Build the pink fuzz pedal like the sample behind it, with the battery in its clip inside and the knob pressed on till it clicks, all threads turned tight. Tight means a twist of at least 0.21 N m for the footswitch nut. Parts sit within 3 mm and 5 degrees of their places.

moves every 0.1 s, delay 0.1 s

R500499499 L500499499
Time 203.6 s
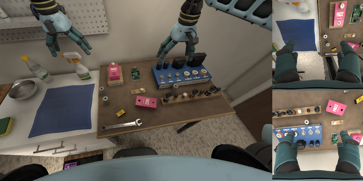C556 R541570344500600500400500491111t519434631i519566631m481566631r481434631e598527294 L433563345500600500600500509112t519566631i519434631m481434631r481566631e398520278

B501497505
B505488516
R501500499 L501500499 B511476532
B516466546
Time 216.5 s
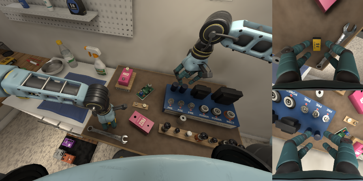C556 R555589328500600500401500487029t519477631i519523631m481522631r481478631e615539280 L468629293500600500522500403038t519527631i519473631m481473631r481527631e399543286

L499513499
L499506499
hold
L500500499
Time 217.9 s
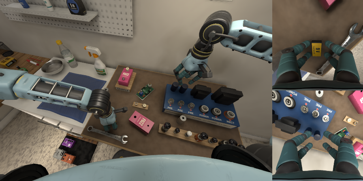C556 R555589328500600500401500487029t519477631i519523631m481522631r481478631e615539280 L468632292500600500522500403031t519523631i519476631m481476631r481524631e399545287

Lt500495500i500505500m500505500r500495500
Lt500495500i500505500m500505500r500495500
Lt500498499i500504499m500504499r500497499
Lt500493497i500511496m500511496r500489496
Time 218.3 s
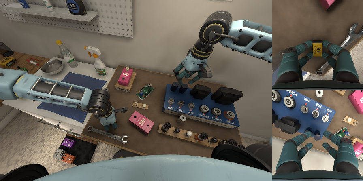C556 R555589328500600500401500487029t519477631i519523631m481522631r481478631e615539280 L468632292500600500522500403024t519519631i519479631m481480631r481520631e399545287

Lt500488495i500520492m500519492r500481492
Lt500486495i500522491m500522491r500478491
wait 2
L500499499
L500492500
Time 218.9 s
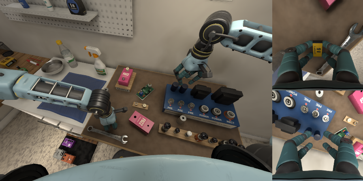C556 R555589328500600500401500487029t519477631i519523631m481522631r481478631e615539280 L468632292500600500523500403021t519518630i519481631m481481630r481518630e399545287

L501481501
L507472507500492500500e503484500
L515469516500477500500
L524470525500464500500
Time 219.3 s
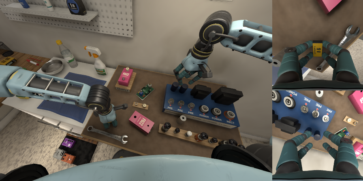C556 R555589328500600500401500487029t519477631i519523631m481522631r481478631e615539280 L470624295500600500532500405021t519518630i519481631m481481630r481518630e400540287

L529472531500456500500
L532474533500454500500
L533476534500454500500
L534480534501454500500e534492515
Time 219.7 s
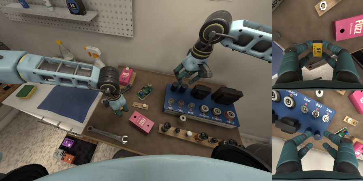C556 R555589327500600500401500487029t519477631i519523631m481522631r481478631e614539280 L481615306500600499576500435021t519518630i519481631m481481630r481518630e409537292

L534484535501454499500e536493514
L535488536501454499500
L535492537501454500500
R499500499 L535496538501453500500
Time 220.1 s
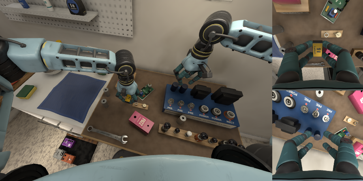C556 R555589327500600500401500487029t519477631i519523631m481522631r481478631e614539280 L493611319500600499599500486021t519518630i519481631m481481630r481518630e423536297

L536499539501453500500
L536503539501454500500
L535506538502454500500
L532509534502458500500
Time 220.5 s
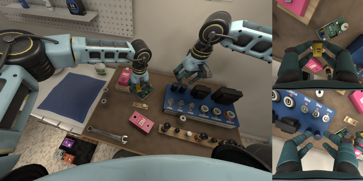C556 R555589327500600500401500487029t519477631i519523631m481522631r481478631e614539280 L508612335499600499588501547021t519518630i519481631m481481630r481518630e439539300

L527509529502464500500
L518507520502474499500
L509503511
hold
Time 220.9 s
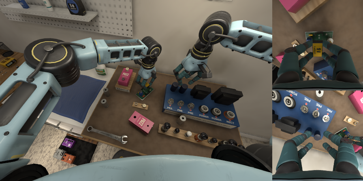C556 R554589327500600500401500487029t519477631i519523631m481522631r481478631e614539280 L514614341500600499572501570021t519518630i519481631m481481630r481518630e451544300

L499500501501499500500
hold
L499500499
hold
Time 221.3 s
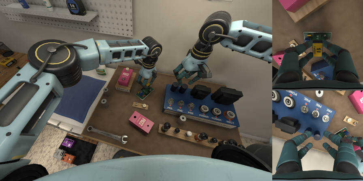C556 R555589327500600500401500487029t519477631i519523631m481522631r481478631e614539280 L514614342500600500571500570021t519518630i519481631m481481630r481518630e451544300

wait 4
L498499499
hold
hold
hold
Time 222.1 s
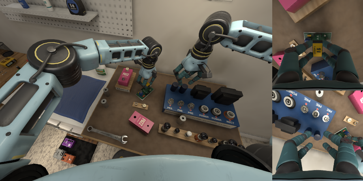C556 R555589327500600500401500487029t519477631i519523631m481522631r481478631e614539280 L514614342500600500571500570021t519518630i519481631m481481630r481518630e451544300

L498509499499500501500
L498519500
L498527500499501501500
L499528499
L499524499
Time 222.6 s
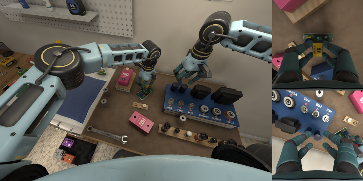C556 R555589327500600500401500487029t519477631i519523631m481522631r481478631e614539280 L513621342499600499571502570021t519518630i519481631m481481630r481518630e453548300

L499519499
L499516499
L499513499
L499508498
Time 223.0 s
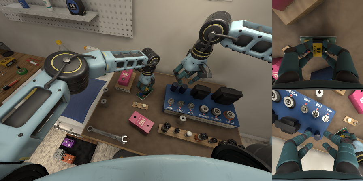C556 R555589327500600500401500487029t519477631i519523631m481522631r481478631e614539280 L513628342499600499572502570021t519518630i519481631m481481630r481518630e454552299

hold
hold
hold
L498500499
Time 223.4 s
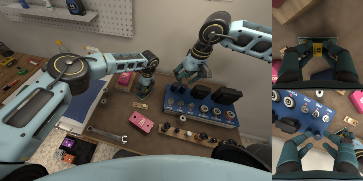C556 R554589327500600500401500487029t519477631i519523631m481522631r481478631e614539280 L513629342499600499572502570021t519518630i519481631m481482630r481518630e454552299

hold
R492502494500497500500t500488500i500512500m500513500r500488500 Lt500494498i500511496m500511496r500489496
R481507486500492500500t500476500i500524500m500525500r500476500 Lt500499500i500499500m500499500r500499500
R467513476500485500500t500478500r500477500 Lt500502500i500498500m500498500r500502500
R456518467500479500500i500515500m500515500e487497517 Lt500504500i500496500m500496500r500504500
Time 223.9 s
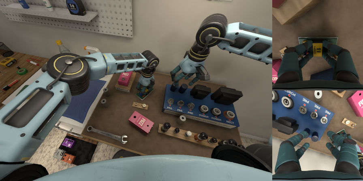C556 R549592324500600500402500479066t519458632i519540631m481541631r481460631e613539282 L513629342499600499572502570024t519520630i519479631m481480631r481519631e454552299

R449521462500475500500e481495523 L498494500t500504500m500496500r500504500
R446522459499473500500e473495529 L499482500i500497500m500497500r500504500
R445523459499472501500r500499500 L499470500r500503500
R445523458499472501500 L499462498m500499500
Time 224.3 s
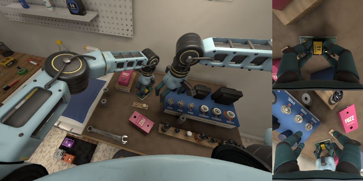C556 R529600309501600500416501446077t519453631i519547631m481547631r481453631e604537291 L513623342499600499572502570031t519523630i519476631m481476631r481524630e453550299

R445523458500473501500 L494461495500502500500t500501500i500499500m500499500
R445522458500473501500 L484465491500507500500i500499500m500499500r500501500
R451520462500476501500 L470473485500514500500t500502500m500499500
R460516470499481501500 L457482479500521499500i500499500m500499500e449479500
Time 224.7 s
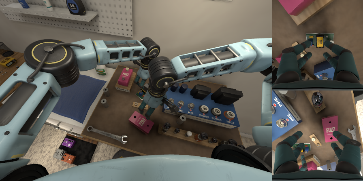C556 R513607297501600501434501425077t519453631i519547631m481547631r481453631e587538304 L509612340499600500577501564033t519524630i519475631m481476631r481524630e445542300

R473511479499487501500 L449488475500525499500e442481496
R485505489 L445491472499527500500r500501500
L445492472499528500500
R499500498 L445493472499528500500
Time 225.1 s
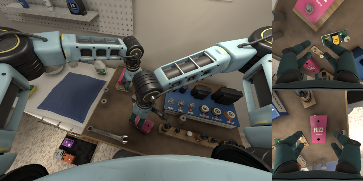C556 R507610292500600500443500418077t519453631i519547631m481547631r481453631e580539307 L491609331500600501593500538035t519525630i519475631m481475631r481525630e425536298

L451494475499525500500
L459495479499520500500
L472497485499514500500
hold
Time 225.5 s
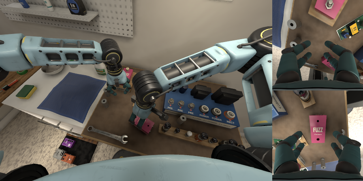C556 R507610292500600500443500418077t519453631i519547631m481547631r481453631e580540307 L476607324501600500599499512035t519525630i519475631m481475631r481525630e409534291

hold
hold
hold
L500499499
